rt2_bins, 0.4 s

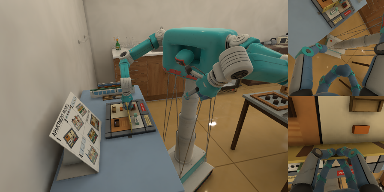R 417 -251 74, -6 -12 -99, -96 -27 9, 8, tips 0 -10 122, 10 0 122, 0 11 122, -11 0 122. L 462 302 396, -22 -61 -76, -25 -72 65, 72, tips 0 102 102, 33 0 123, 0 17 79, -33 0 123. Base. Camera 966 589 681, -57 -68 -46, -76 66 -2

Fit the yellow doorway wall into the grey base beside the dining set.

0 128 128 128 128 128 128 245 128 123 130 136 129 133 128 134 131 121 129 132 128 128 128 128 128 128 110 128 128 128 128 128 128 128 128 128 128 128 128 128 128 128
